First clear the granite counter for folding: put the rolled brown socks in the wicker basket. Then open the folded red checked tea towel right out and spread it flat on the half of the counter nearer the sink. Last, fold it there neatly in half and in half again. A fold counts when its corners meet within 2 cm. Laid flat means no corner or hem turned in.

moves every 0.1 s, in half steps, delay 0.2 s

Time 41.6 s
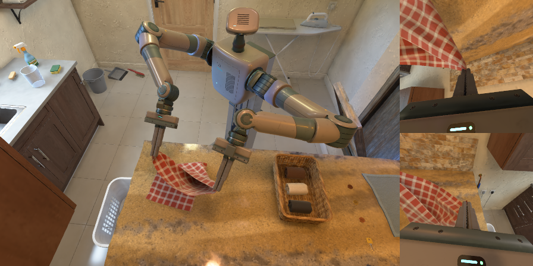C551 R452691373477563426404500529002e441629502 L515686331463565434588501452002e624655374

R526364552492498502500 L524386487495516503500e519488512
R542366550492494502500 L528386488493514504500
R553368548492492502500 L530384489491510504500
R567372545490488502500 L533384491491506506500
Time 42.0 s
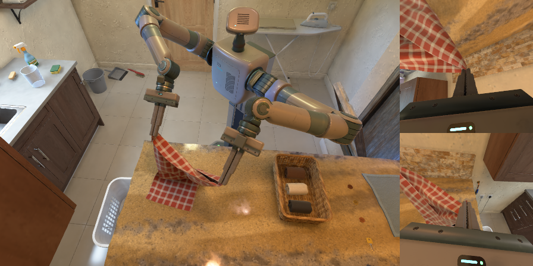C551 R455669381478559423404500528002e442617514 L518668328457563436583500445002e628653376

R577378542490486500500 L533384493489504506500
R588386538490484500500 L533388493490504508500e506478511
R594390535492484500500 L534390495490504508500e507476513
R599390533492482500500 L536392494492504508500e502476510
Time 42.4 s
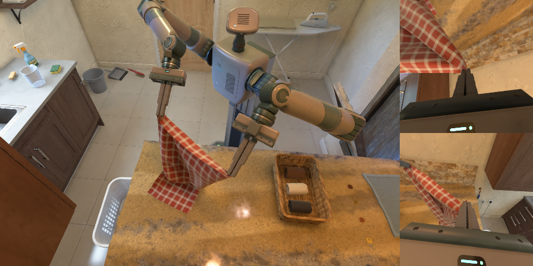C551 R465649388481555419403500523002e445609522 L524649326452559435580500441002e630651378

R601392533492482500500 L538392496491504506500e495484503
R604392535490482500500 L538392496491502506500
R602392535490484500500 L536392496489502506500
R602392535490484500500e542468513 L536390496489502506500
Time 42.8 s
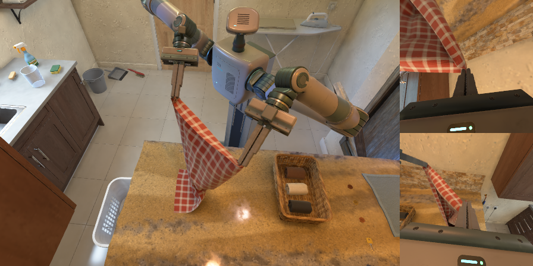C551 R480631393489551415401501514002e449603527 L529632324448554433579501439002e631648380

R602392535490484500500 L536390496489504506500e484476503
R602392535490484500500 L538392498490504508500
R604392535490484502500 L538392496490504508500
R604394535490484502500 L540396495490502508500
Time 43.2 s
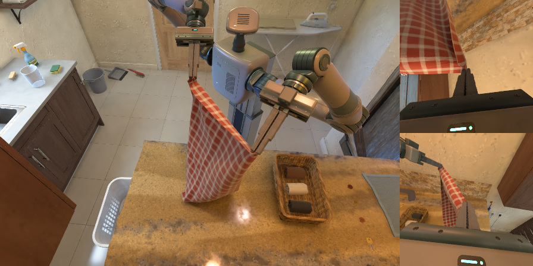C551 R496614398496547412400501505002e456597530 L535615323445548432578500437002e629644381

R606396534490482500500 L542400497491502506500e483472506
R612404533490482500500 L549410498489502506500e489480505
R619414529490482500500 L555420498490502508500
R623434526489480498500 L559440497490502508500
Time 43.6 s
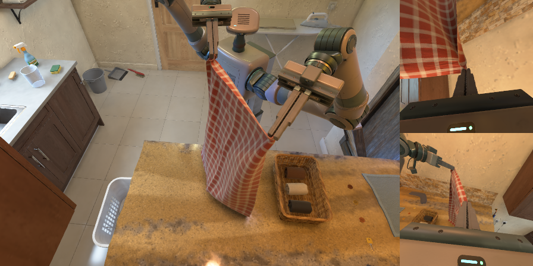C551 R513597403504542409400500496002e463592531 L541598321442543431577500436002e627639382

R627452519489478498500 L561454497492502508500
R626472515491476498500 L561470497493500506500e512516497
R625486511491474498500 L559480497493500506500e513522495
R623498508491476498500 L559490499493500506500
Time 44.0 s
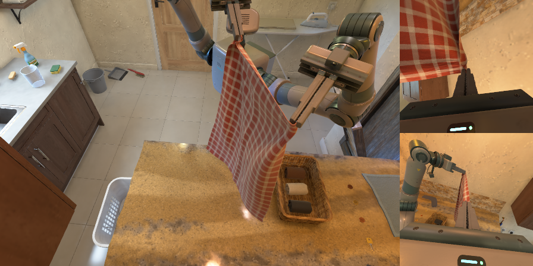C551 R533585406513537408401500486002e471589529 L550587321439536430576500435002e627638383

R622506506491476496500 L561496499493500506500
R625508507491476496500 L566502500493500506500
R626510507491476496500 L568506501493500506500
R626510507491476498500e546500465 L568510501493500506500e528544496
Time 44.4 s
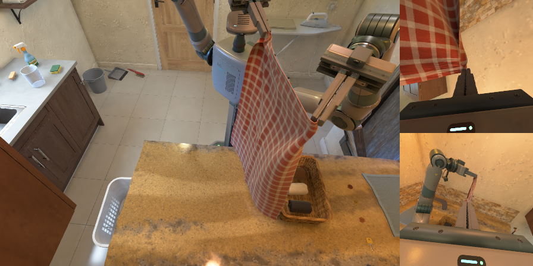C551 R553584406526533409404500473002e477589525 L560585319438532429575500434002e631642382

R624512505493476497500 L568510501493500506500
R622512506493476497500 L566510500
R616510507493478497500 L564510500495498503500
R584506508493484497500 L546506502
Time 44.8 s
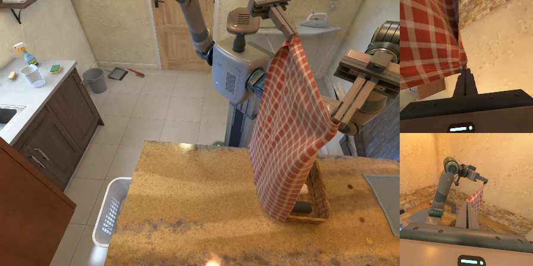C551 R573586406538528412408500461002e485589520 L571587319437527427575500434002e636649382

R547502508 L525502503497500503500
hold
L497496505498500500500
hold
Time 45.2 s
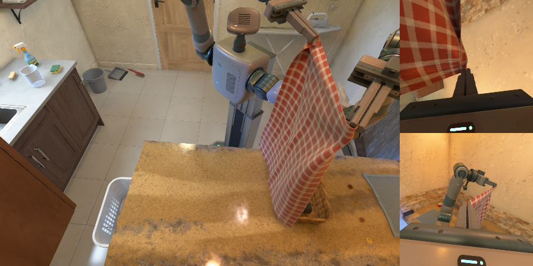C551 R589588406546525415412500452002e491589516 L580589318437525427576500435002e639653382

hold
R501500506
L503496503
hold
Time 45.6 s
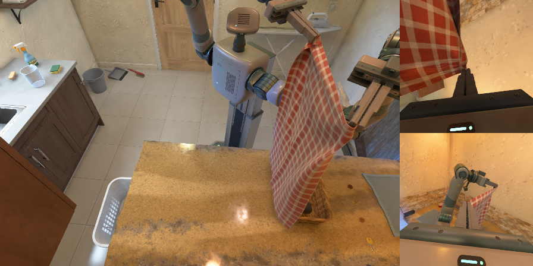C551 R588588407547524415413500452002e491589516 L579589319437524427576500435002e639654382

hold
hold
hold
hold
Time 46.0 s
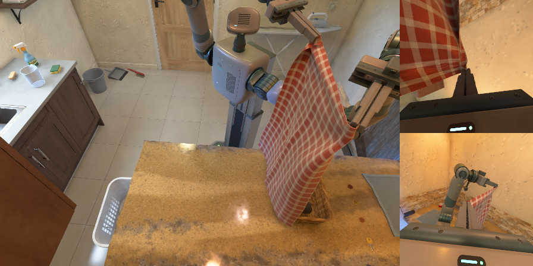C551 R589588406547524415413500452002e491589516 L580589318436524427576500435002e639654382

hold
hold
hold
hold
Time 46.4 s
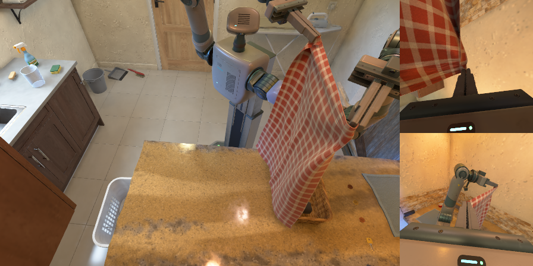C551 R589588406547524415413500452002e491589516 L580589319437524427576500435002e639654382

hold
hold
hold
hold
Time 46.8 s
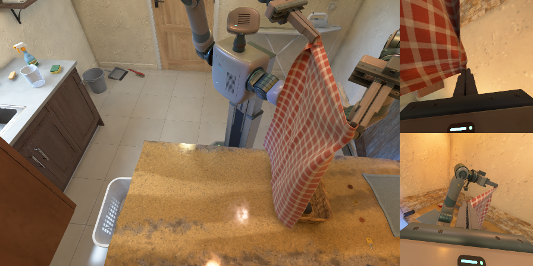C551 R589588406547524415413500452002e491589516 L580589319436524427576500435002e639654382

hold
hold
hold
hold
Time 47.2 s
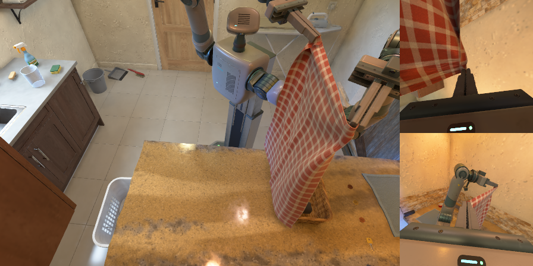C551 R589588406547524415413500452002e491589516 L580589319436524427576500435002e639654382

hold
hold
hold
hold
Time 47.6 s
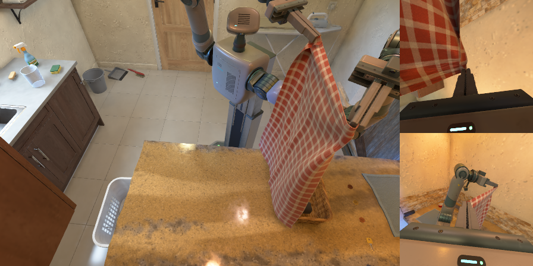C551 R589588406547524415413500452002e491589516 L580589319436524427576500435002e639654382

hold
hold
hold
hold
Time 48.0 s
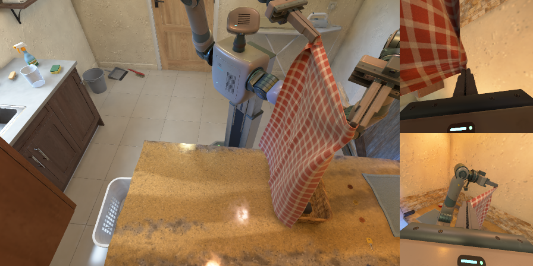C551 R589588406547524415413500452002e491589516 L580589319436524427576500435002e639654382

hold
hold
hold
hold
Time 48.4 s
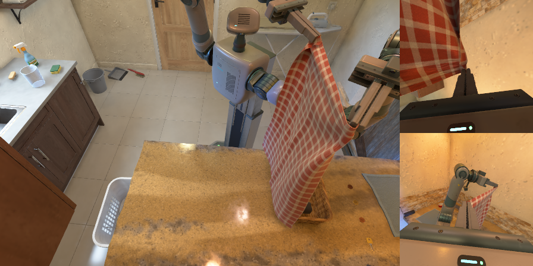C551 R589588406547524415413500452002e491589516 L580589319436524427576500435002e639654382

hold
R500512500 L491498498
R497526495502502500500 L480500492500500500500
R476542491504512501500 L455512491503506497500
R448548495507524503500 L431526495508512492500
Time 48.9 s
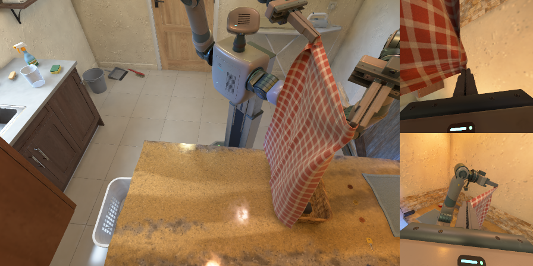C551 R589589406547524415413500452002e491589516 L579589318436524427576500434002e639654382

R416552502511536504500 L408542502513518487500
R398554510513544505500e499486531 L393550507515522484500
R385556515515548505500e484498510 L384558511515522482500
R378560514517550504500e480504500 L380564512515522484500
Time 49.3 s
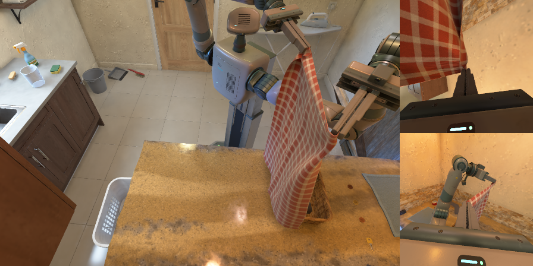C551 R581597404536528411407501463002e493587519 L569593317433530432571500430002e637652381

R374564513519552502500e476508491 L377568511513520485500
R372568516519552502500e483504498 L380574512513520485500
R371572518519552502500 L380576514511520485500
R372574522517552502500e489504498 L379580518511520485500
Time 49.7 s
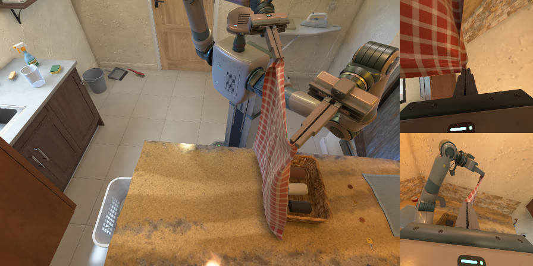C551 R560608406508537408400501492002e488587521 L548605318429543444561500421002e630650378

R370578522516552500500e485510487 L377582519508520488500
R370582522514552497500e486512483 L377586519506518490500
R369588521512552497500 L377592517503518493500
R371590520511552495500 L377596517503520495500
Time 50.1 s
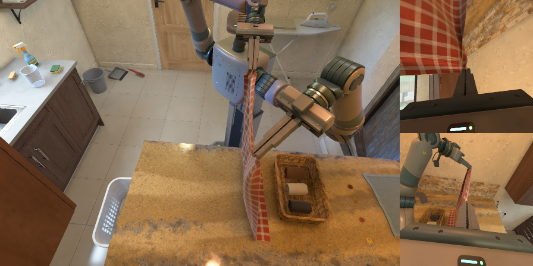C551 R543619408486544411401501516002e486587522 L531617320427550454553500416002e625651376

R373592520511552495500 L379598516503520495500
R376592521511552495500 L381598518503520495500e463518481
R376596523511552495500 L383600518503520495500e459516482
R378596523512550497500 L385600519501520496500
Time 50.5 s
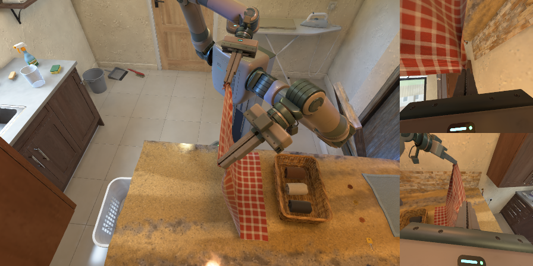C551 R523633410464550421409502542002e484588521 L512632322425554462544499410002e620654373

R380598522509546496500 L387602519502520498500
R384600521506544499500 L389602518500520502500
R388602521503540497500e486524462 L391604518500520502500
R390604520502540498500e485526458 L393604517499522504500
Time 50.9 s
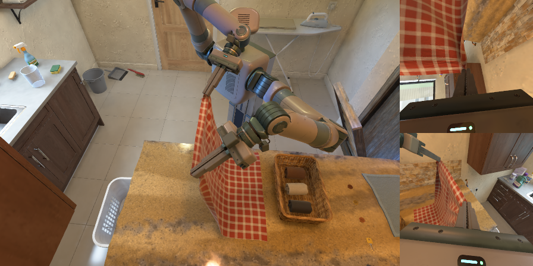C551 R503649412446555436424501565002e483591517 L493649325422556471534500406002e613657370

R391602518502538498500e482530455 L395604517498522502500
R392604520503538497500 L395604517498522502500
R392604520503538497500 L397606516498520502500
R394606519503538497500 L396608519498520502500
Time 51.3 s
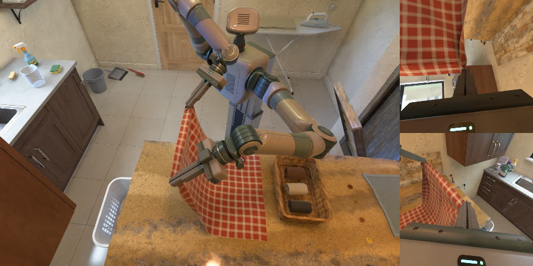C551 R485666415435557450440501580002e480594511 L475666327419555481523500403002e605662367

R396606519502538498500 L399608516499520504500
R401608518502536498500 L401610518499520504500
R405612517500534500500e476562438 L405612517499518504500e420552491
R409614516501532504500e473570434 L409614516499516504500e421556495
